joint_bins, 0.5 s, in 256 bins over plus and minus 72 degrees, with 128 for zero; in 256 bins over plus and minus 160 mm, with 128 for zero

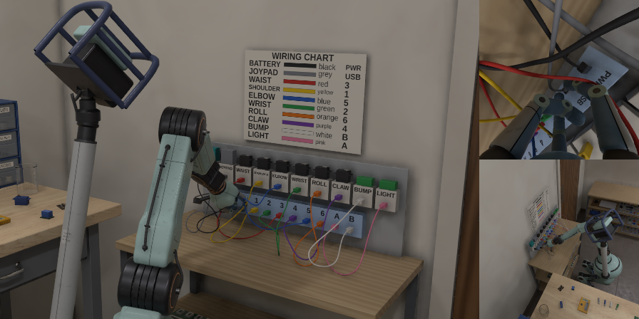R joints -23 9 104 -70 22 80, 610 165 71, 73 -1 -69, 69 -1 73, 25, tips 0 28 102, 14 8 147, -14 8 147. Torso joints 48. Base. Camera -942 -800 652, 83 51 -22, 53 -85 1

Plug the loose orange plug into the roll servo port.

127 125 130 130 128 127 45 128 128 128 128 128 128 128 128 128 128 128 128 128
